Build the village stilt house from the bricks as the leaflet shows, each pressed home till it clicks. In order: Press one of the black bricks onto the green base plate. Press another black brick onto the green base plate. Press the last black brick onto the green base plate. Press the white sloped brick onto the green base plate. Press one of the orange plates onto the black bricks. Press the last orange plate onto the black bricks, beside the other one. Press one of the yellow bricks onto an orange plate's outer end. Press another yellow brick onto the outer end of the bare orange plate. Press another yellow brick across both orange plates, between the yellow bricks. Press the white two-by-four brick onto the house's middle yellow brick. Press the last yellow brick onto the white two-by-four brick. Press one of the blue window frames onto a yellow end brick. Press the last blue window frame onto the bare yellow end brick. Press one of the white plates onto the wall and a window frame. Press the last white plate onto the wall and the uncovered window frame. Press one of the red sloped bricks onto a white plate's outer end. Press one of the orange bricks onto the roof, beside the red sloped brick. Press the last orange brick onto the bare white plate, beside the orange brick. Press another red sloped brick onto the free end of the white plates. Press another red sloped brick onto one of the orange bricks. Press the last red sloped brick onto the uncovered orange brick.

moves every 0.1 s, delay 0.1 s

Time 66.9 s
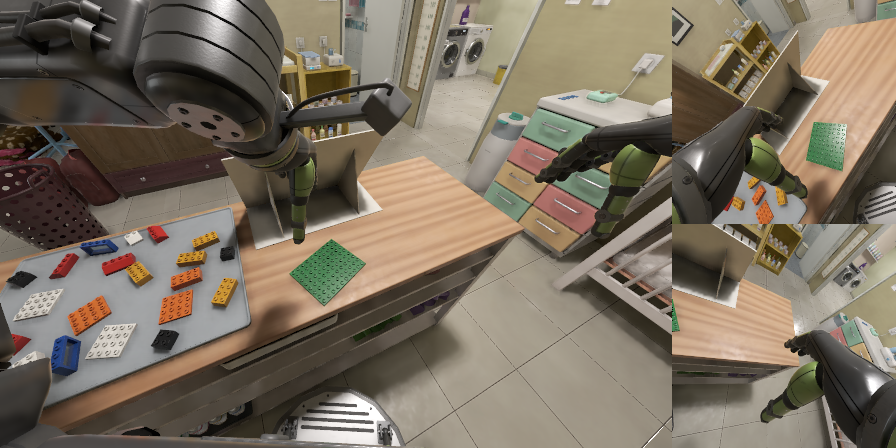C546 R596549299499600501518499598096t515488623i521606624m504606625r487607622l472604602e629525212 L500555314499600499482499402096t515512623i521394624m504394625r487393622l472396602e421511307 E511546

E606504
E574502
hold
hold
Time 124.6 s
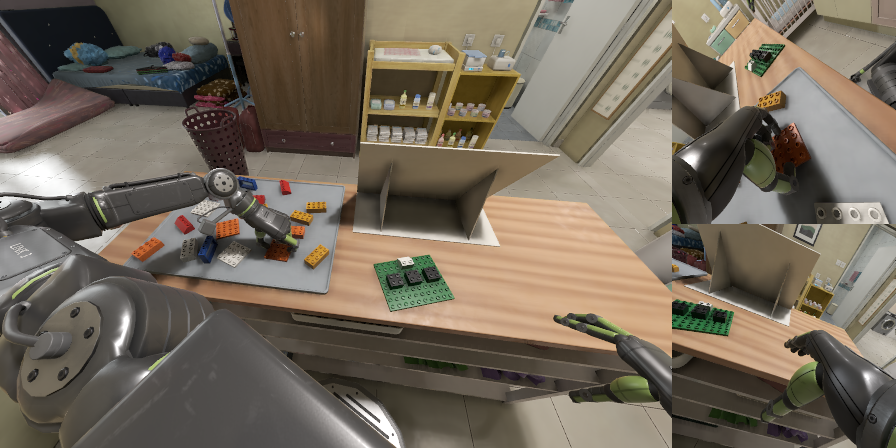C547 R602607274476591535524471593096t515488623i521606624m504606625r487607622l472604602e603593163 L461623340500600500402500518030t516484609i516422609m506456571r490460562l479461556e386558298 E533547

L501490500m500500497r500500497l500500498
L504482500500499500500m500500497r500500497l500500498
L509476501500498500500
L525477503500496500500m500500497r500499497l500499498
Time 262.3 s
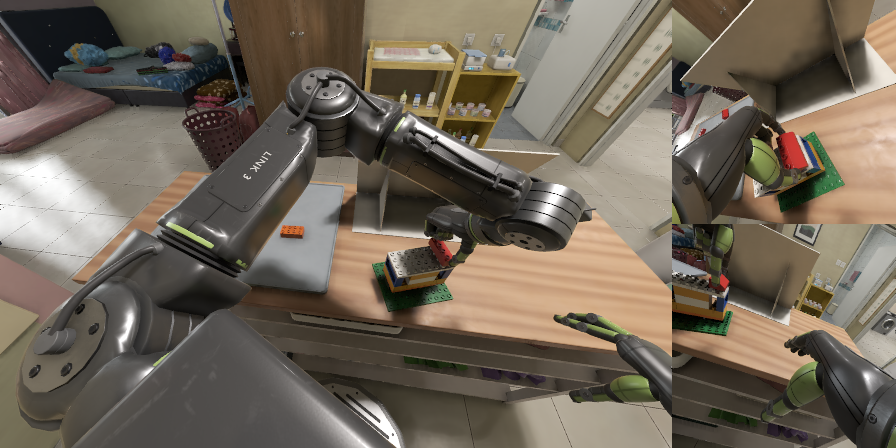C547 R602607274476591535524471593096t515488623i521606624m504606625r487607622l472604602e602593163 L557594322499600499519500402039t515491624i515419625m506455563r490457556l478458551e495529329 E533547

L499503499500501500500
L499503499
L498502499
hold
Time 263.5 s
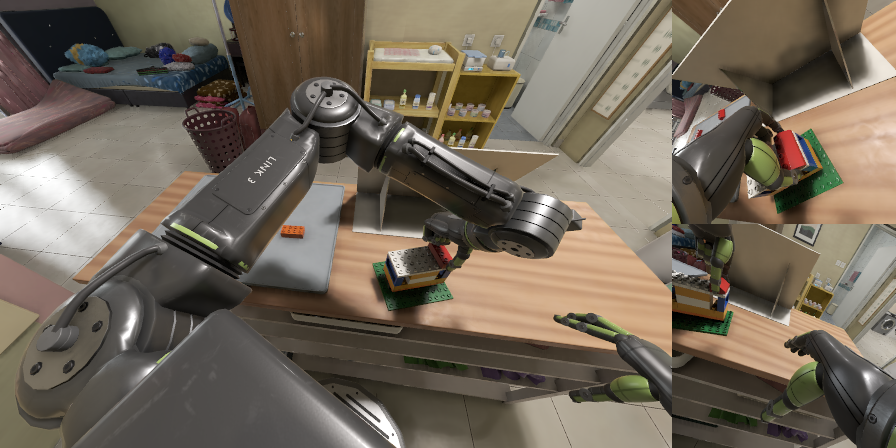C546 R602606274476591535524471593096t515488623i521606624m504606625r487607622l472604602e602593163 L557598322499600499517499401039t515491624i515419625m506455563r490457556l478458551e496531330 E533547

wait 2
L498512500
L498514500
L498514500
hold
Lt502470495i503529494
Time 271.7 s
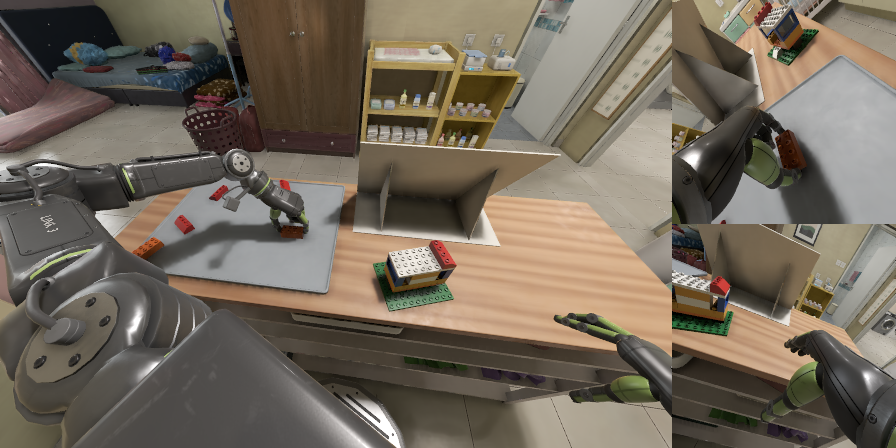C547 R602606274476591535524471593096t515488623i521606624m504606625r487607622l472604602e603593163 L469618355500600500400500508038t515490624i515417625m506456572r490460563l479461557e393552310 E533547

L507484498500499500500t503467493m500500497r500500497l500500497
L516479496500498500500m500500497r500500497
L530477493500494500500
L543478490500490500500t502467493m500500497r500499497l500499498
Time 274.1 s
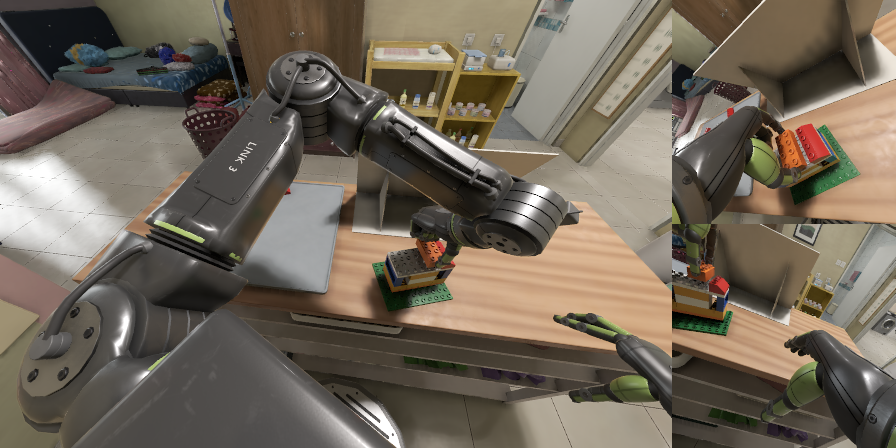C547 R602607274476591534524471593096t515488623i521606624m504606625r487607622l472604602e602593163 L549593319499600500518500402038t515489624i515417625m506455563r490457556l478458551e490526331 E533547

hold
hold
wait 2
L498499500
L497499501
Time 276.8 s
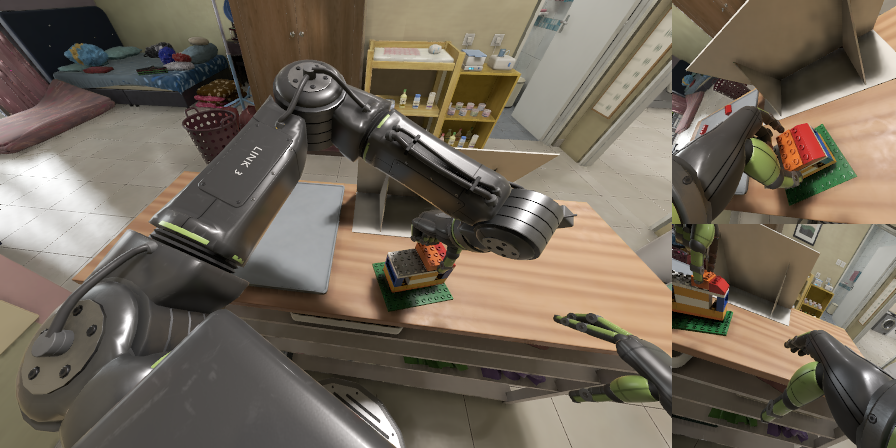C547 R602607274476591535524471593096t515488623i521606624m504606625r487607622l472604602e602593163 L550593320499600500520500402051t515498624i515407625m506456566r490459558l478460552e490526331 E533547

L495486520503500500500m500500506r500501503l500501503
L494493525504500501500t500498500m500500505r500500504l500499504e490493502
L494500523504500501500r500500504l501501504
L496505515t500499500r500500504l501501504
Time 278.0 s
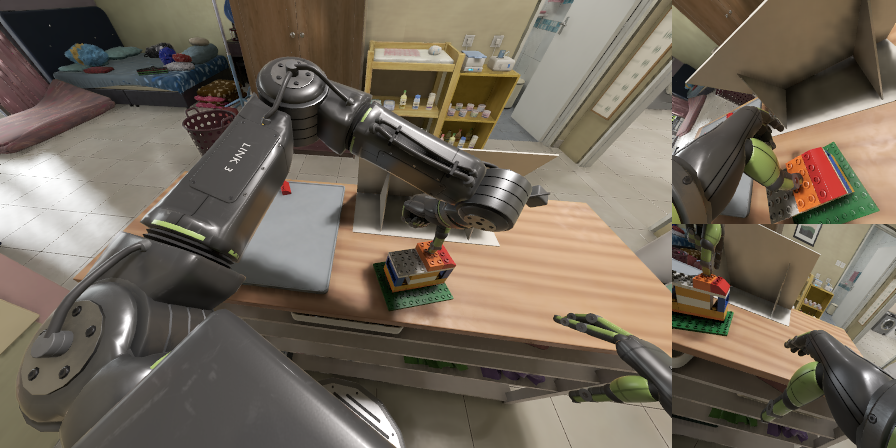C546 R602607274476591535524471593096t515488623i521606624m504606625r487607622l472604602e603593163 L548594331500600502519502402050t515498624i515408625m506457574r490460566l479461559e485527334 E533547

hold
L498514498
L498499499504500502500
L497484500505500501500t501501500e502479491
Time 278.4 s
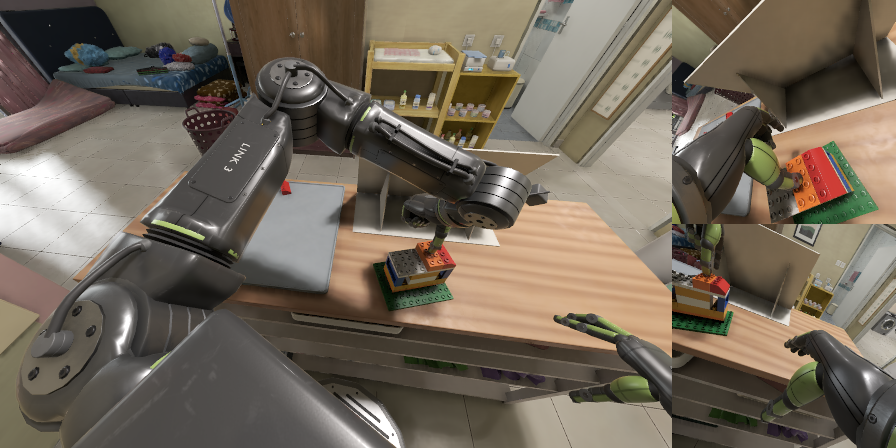C546 R602607274476591535524471593096t515488623i521606624m504606625r487607622l472604602e602593163 L548594331499600501519501402049t515497625i515408625m506457574r490460566l479461559e485527334 E533547

L489477504505501500500e491471492
L477481507503503500500e476479500
L462489513501506500500e459490508
L451492517500508500500e444494510
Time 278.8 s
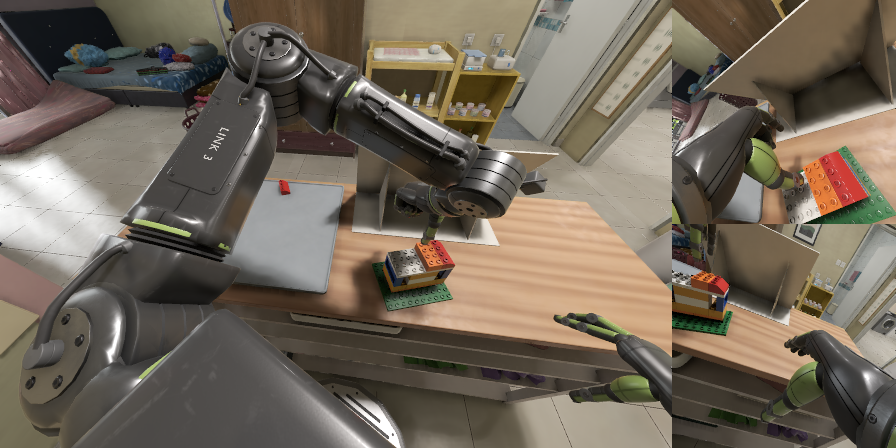C547 R601607274476591535524471593096t515488623i521606624m504606625r487607622l472604602e602593163 L539586335499600505514506401050t516498624i515408626m506457574r490460566l479461559e474518334 E533547

L443494520499508500500
L437495520499509500500
L435496519499510501500
L434496518499509501500
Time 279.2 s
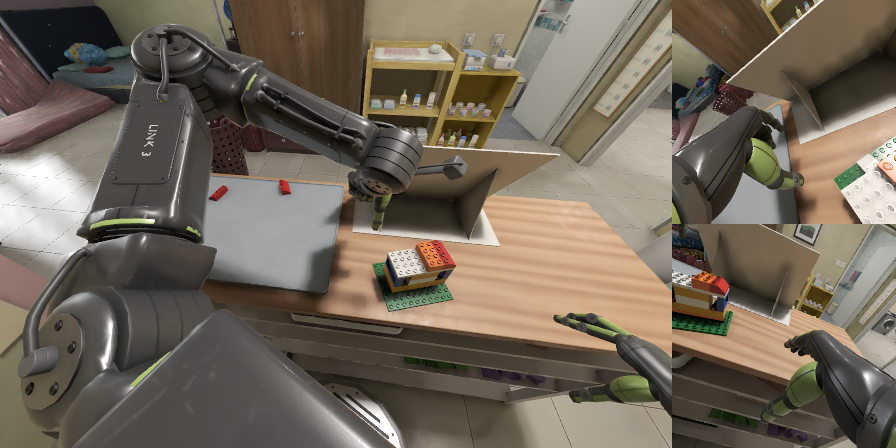C547 R602607274476591535524471593096t515488623i521606624m504606625r487607622l472604602e602593163 L513585343500600504500504400050t516498624i515408626m506457574r490460566l479461559e440521335 E533547

L434497517500509500500
L433498516500509500500
L432499514499508501500
L432500513499508501500
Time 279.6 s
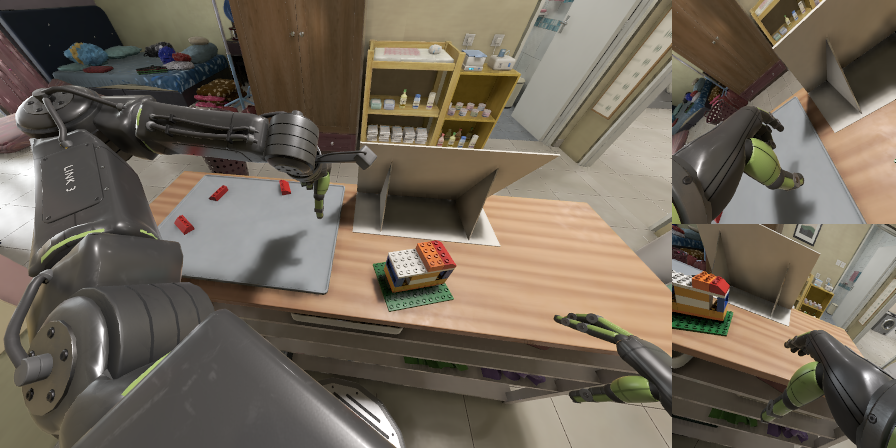C547 R602607274476591535524471593096t515488623i521606624m504606625r487607622l472604602e603593163 L485584349500600503487503401050t516498624i515408625m506457574r490460566l479461559e404539321 E533547

L433501511499509500500
L432501509499508501500
L432502507500508501500e475556442
L432503505500508501500e486553446
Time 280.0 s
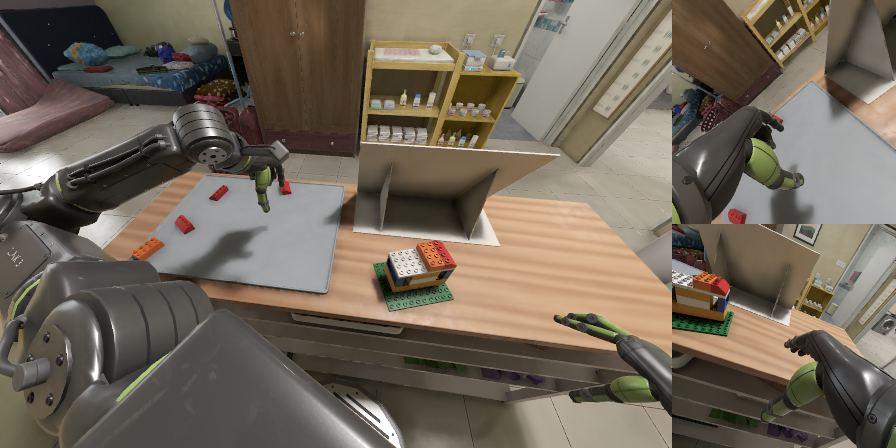C547 R602606274476591535524471593096t515488623i521606624m504606625r487607622l472604602e603593163 L455584354501600502475502403050t516498624i515408626m506457574r490460566l479461559e386564295 E533547

L433504502499507501500e494542454
L433505500499507501500e498531460
L434507498499507502500e500524465
L434507495500506502500e502518470
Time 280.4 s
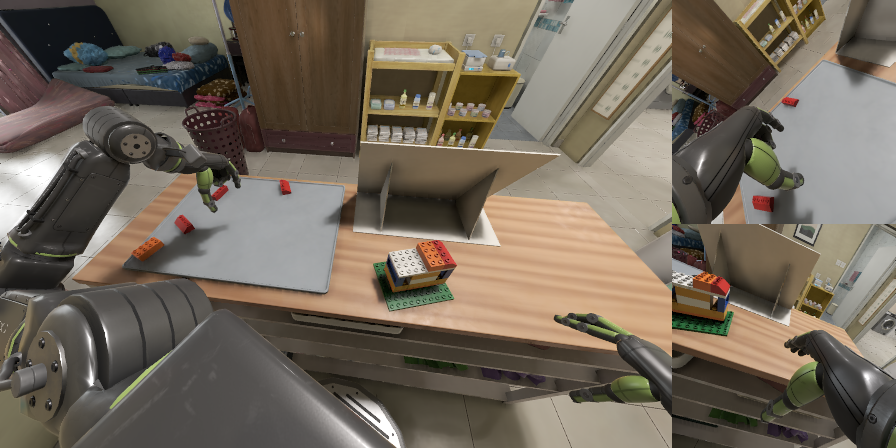C547 R602606274476591535524471593096t515488623i521606624m504606625r487607622l472604602e603593163 L426586354501600501465501406050t516498624i515408626m506457574r490460566l479461559e385579277 E533547

L435509492500505501500e502514473
L435512490499505501500e502510478
L437514487499505501500e502508481
L440517485500504501500e502506483
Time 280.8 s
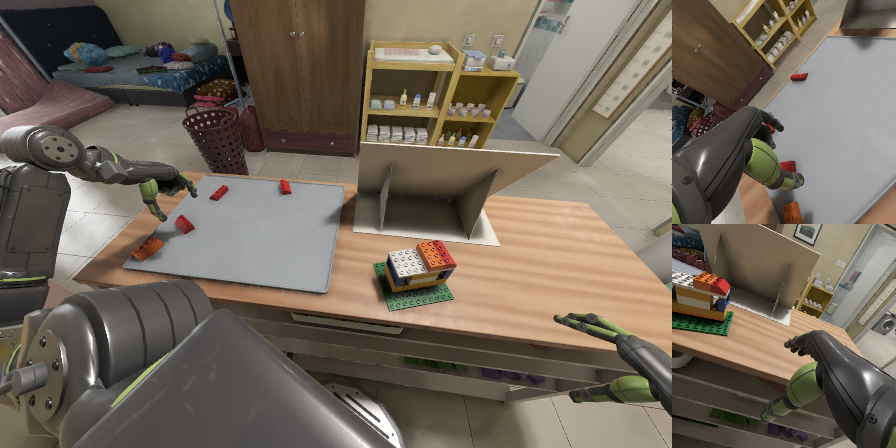C547 R602606274476591535524471593096t515488623i521606624m504606625r487607622l472604602e603593163 L397591349501600500458501409050t516498624i515408626m506457574r490460566l479461559e386585267 E533547

L444522483500504501500e502505484
L450526482e502504486
L463528485499502502500e503506488
L475528490e504507491
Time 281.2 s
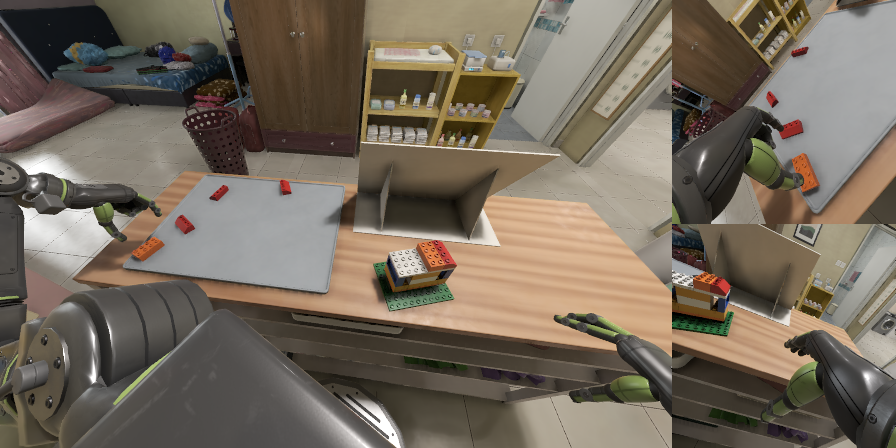C547 R602606274476591535524471593096t515488623i521606624m504606625r487607622l472604602e603593163 L376602341501600500454500411051t516498624i515408625m506457574r490460566l479461559e387587261 E533547

L487524495
L495518498
L500510499
hold
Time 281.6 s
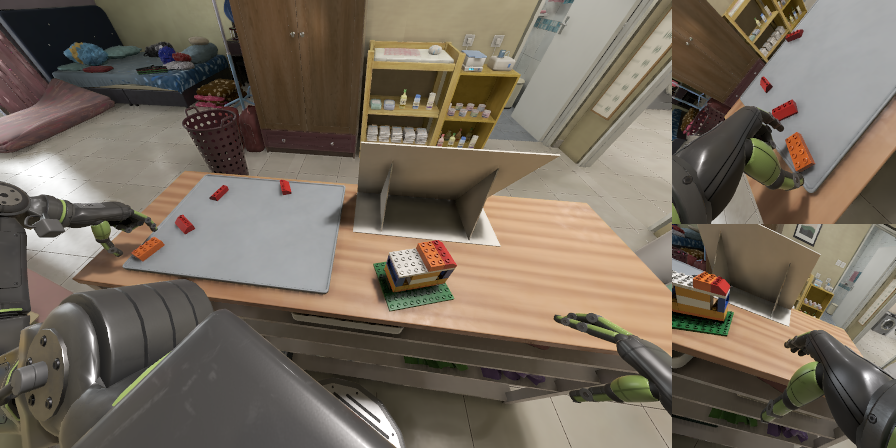C547 R602606274476591535524471593096t515488623i521606624m504606625r487607622l472604602e603593163 L372611340500600499454499411051t516498624i515408626m506457574r490460566l479461559e388589258 E533547

hold
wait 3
L502499501
L503499501
hold
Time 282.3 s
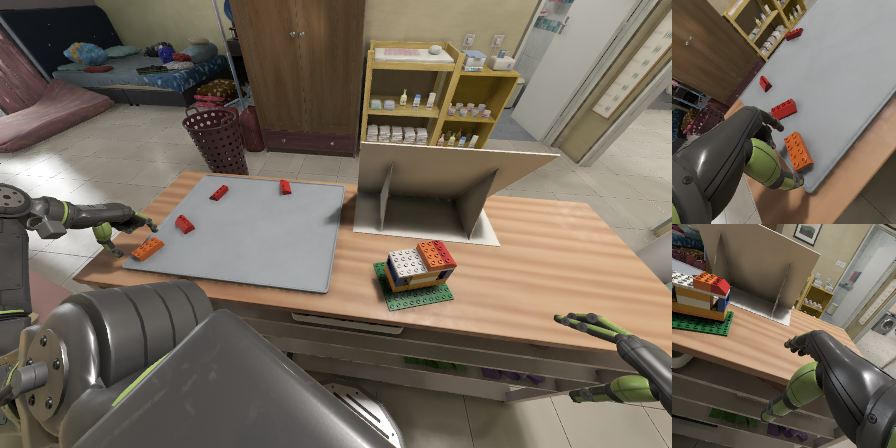C547 R602606274476591535524471593096t515488623i521606624m504606625r487607622l472604602e603593163 L372611340500600499454499411051t516498624i515408626m506457574r490460566l479461559e388589258 E533547

hold
L502503501
L504508501
L503512500501500500500
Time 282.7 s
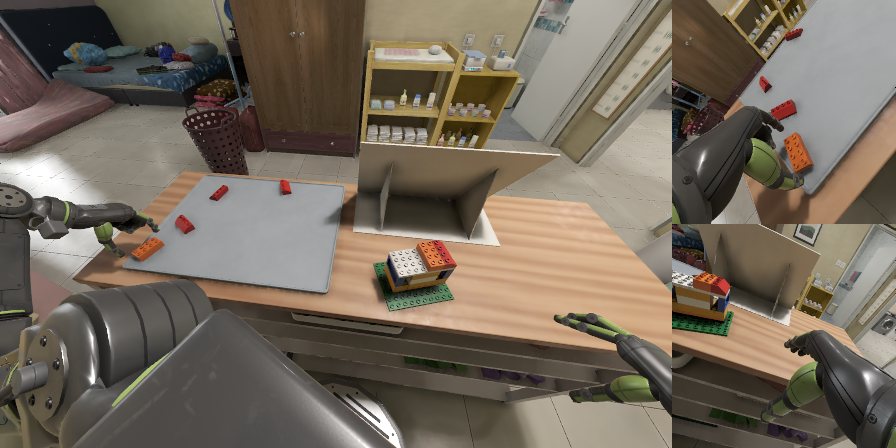C547 R602606274476591535524471593096t515488623i521606624m504606625r487607622l472604602e603593163 L372612340500600499454499411051t516498624i515408626m506457574r490460566l479461559e389590258 E533547

L502514500
L501512501
L501507501
hold
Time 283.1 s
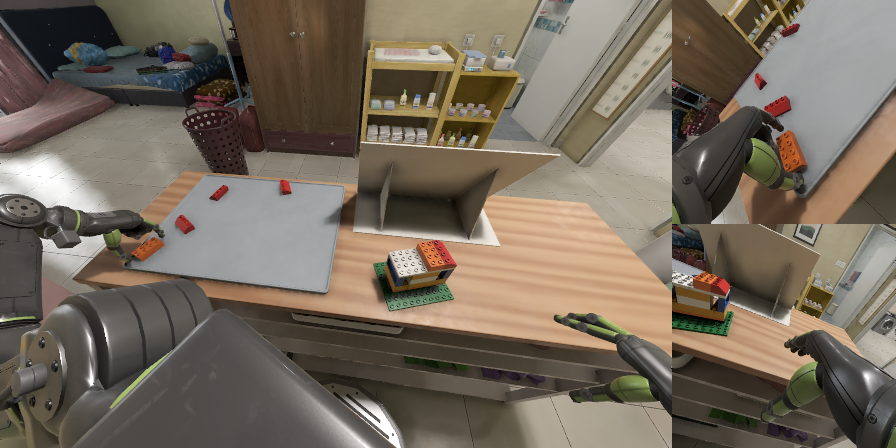C547 R602606274476591535524471593096t515488623i521606624m504606625r487607622l472604602e603593163 L373618340500600500454500411050t516498624i515408626m506457574r490460566l479461559e390592257 E533547

L501500500
hold
hold
Lt500494500i500506500
L501500500t500488500i500512500
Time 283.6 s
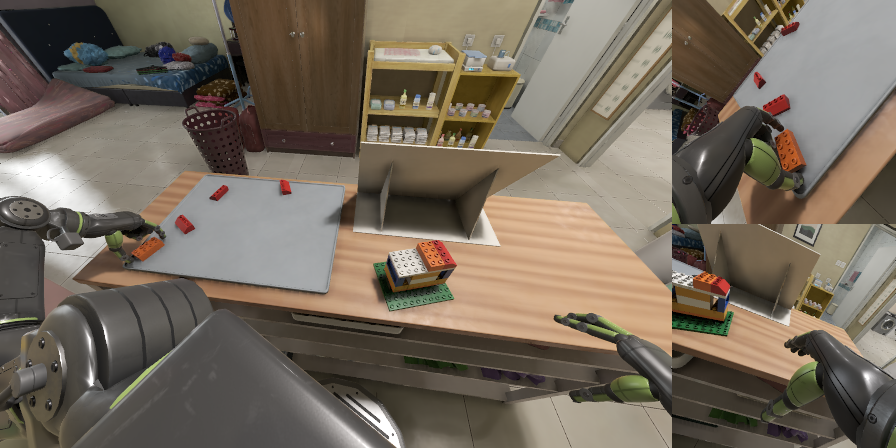C547 R602606274476591535524471593096t515488623i521606624m504606625r487607622l472604602e603593163 L373618340500600500454500411049t516497624i515410626m506457574r490460566l479461559e390592257 E533547

Lt500488500i500511500
Lt499497500i500503500
Lt500487499i501513499m500500498r500500498l500499498
Lt501475496i502525496m500500497r500500497l501500497
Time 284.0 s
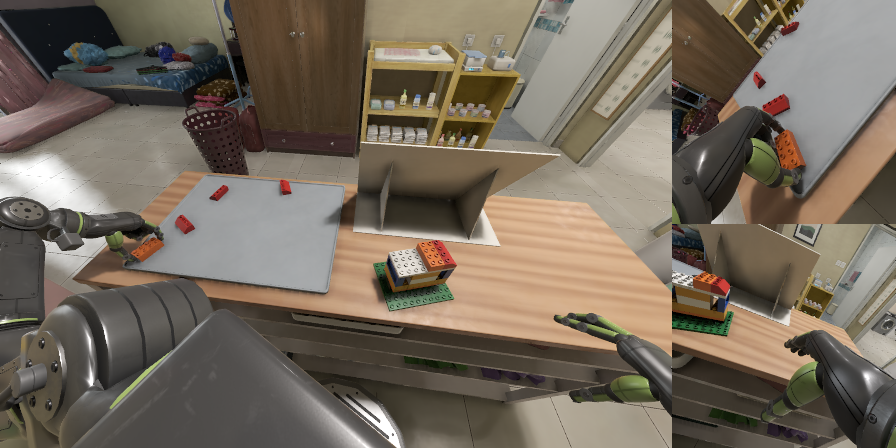C547 R602606274476591535524471593096t515488623i521606624m504606625r487607622l472604602e603593163 L373618340500600500454500411039t515491624i515416625m506457573r490460566l479461559e390593257 E533547

L500495501t502469494i503531494m500500497l501500497
L501490501t502470495m500500497r500500497l501499497
L507484503t502467494i503534493m500500497r500500497l501500498e498497505
L514480507500499500500m500500497r500500497l500500498e498498506
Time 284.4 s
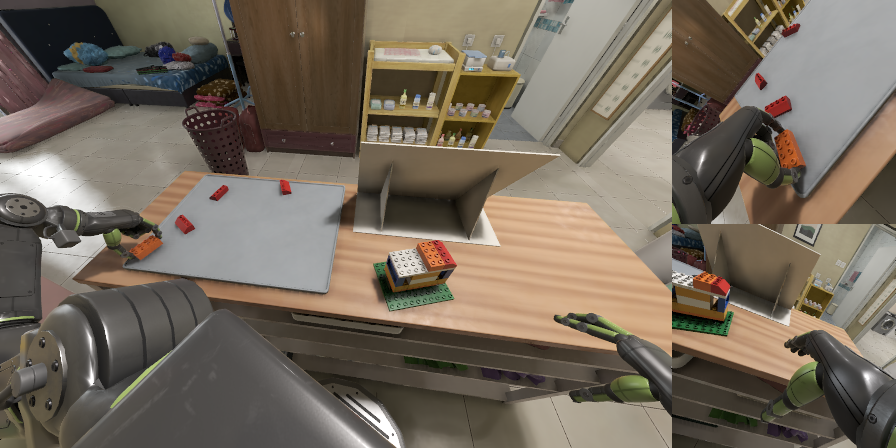C547 R602606274476591535524471593096t515488623i521606624m504606625r487607622l472604602e603593163 L374615340500600500454500411037t515489624i515417625m506457569r490460562l479460555e390592258 E533547

L527481515500497500500t503467493i503533493m500500497r500500497l500500498e499499508
L540484521499496500500e500500510
L551486524500495500500m500500497r500499497l500499498e500501513
L557487525500494500500e500501516
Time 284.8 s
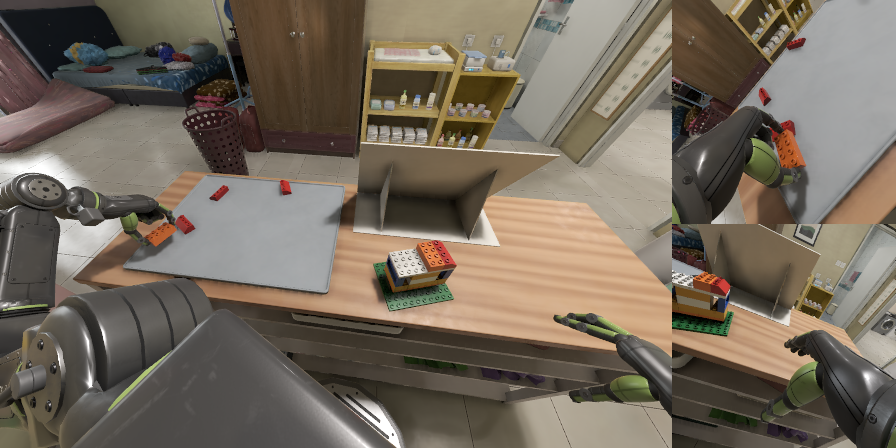C547 R602607274476591535524471593096t515488623i521606624m504606625r487607622l472604602e603593163 L389608348500600500459500409037t516489624i515417625m506457566r490460559l479460553e389591262 E533547

L560488523500494500500e499498519
L561488521500494499500m500499498r500499499l500499499e498495522
L562489518500493499500e498493525
L562489516501493499500t502468494i503531494m500499499r499499499l500499499e498489529
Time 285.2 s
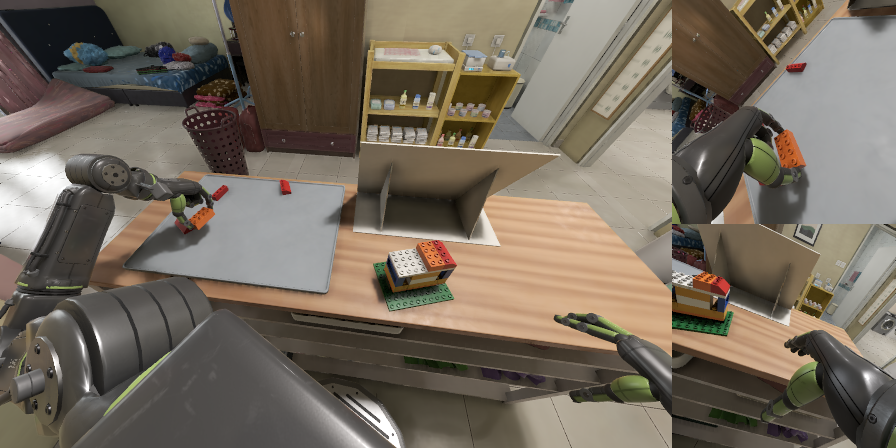C547 R602606274476591535524471593096t515488623i521606624m504606625r487607622l472604602e603593163 L415603357500600499468499405038t516489625i515417625m506456563r490458557l478459551e388589272 E533547

L563490513501493499500e498484532
L564490509500493499500e499479538
L564490505500493500500t501469494i503530494r500499499e498468542
L563490502500493500500e497447545
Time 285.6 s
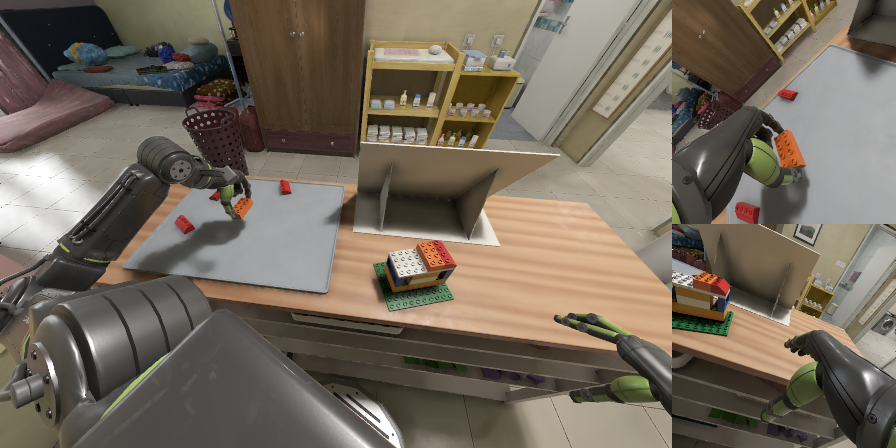C547 R602606274476591535524471593096t515488623i521606624m504606625r487607622l472604602e603593163 L443599361499600500478500403038t516489625i514417625m506455563r490458556l478458551e387579288 E533547

L563490498500492499500e503432549
L564491494500492499500t502470494e515430554
L565492489500493499500e530438556
L565492486500493499500e544448556
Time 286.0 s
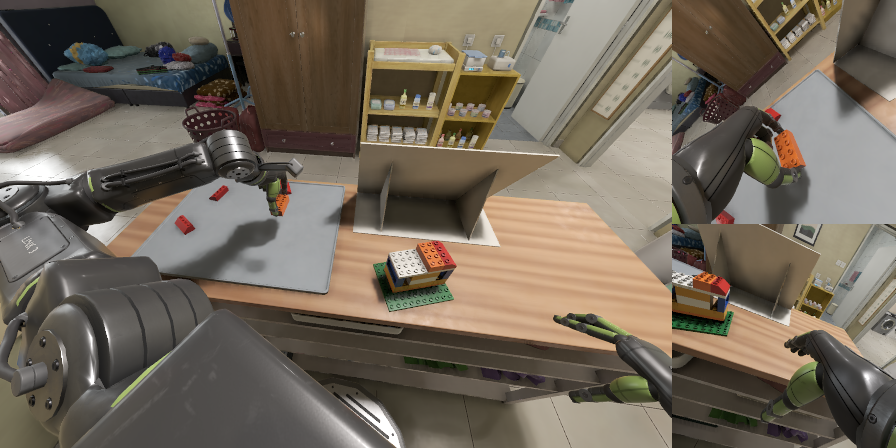C547 R602607274476591534524471593096t515488623i521606624m504606625r487607622l472604602e603593163 L470596359499600500488500401038t515489625i514417625m506455563r490457556l478458551e394550311 E533547

L563492482500493499500i504529494e554455551
L562493478500493498500e564460545
L559492475500493499500e569463537
L558493472500493499500e574468529
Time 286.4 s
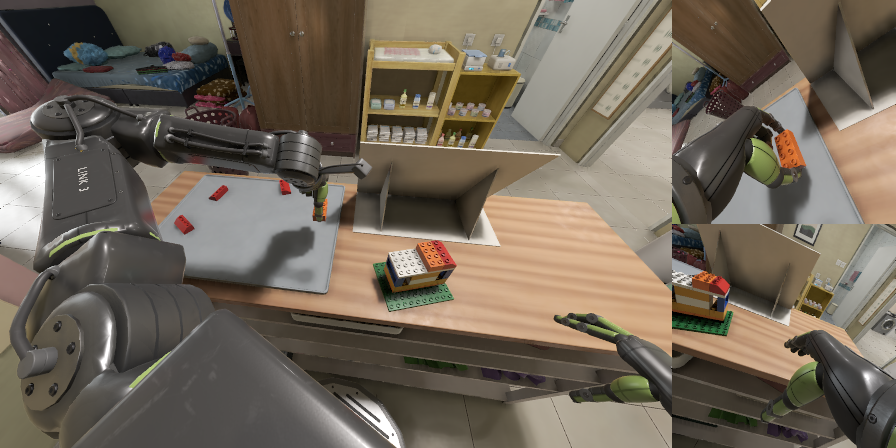C547 R602607274476591534524471593096t515488623i521606624m504606625r487607622l472604602e603593163 L496593350500600500499500400038t515489625i516417625m506455563r490457556l478458551e420532331 E533547

L556494469500493499500e576474521
L555494466500493500500e579473511
L553495463499494500500e578477502
L551495461500494499500e574485496
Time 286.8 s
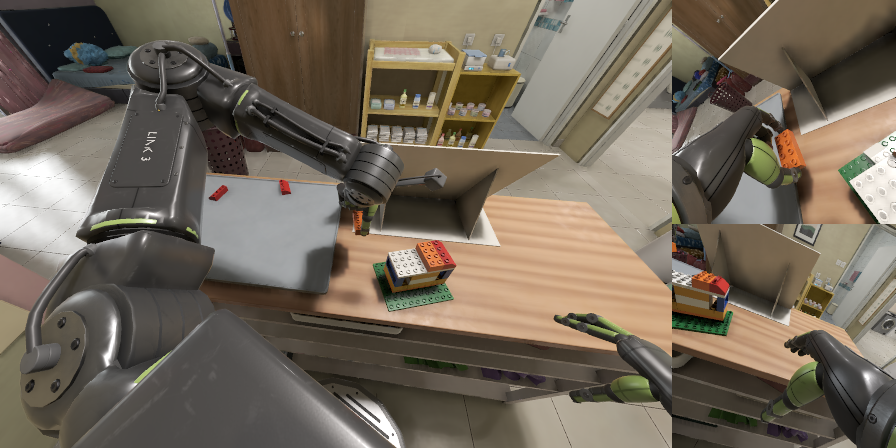C547 R602606274476591534524471593096t515488623i521606624m504606625r487607622l472604602e602593163 L520591335500600500509500400038t515489625i516417625m506455563r490457556l478458551e454521337 E533547

L545497462500495499500e566493492
L539499465500495500500e558496488
L530501471499496500500e546499487
L522503477499497499500
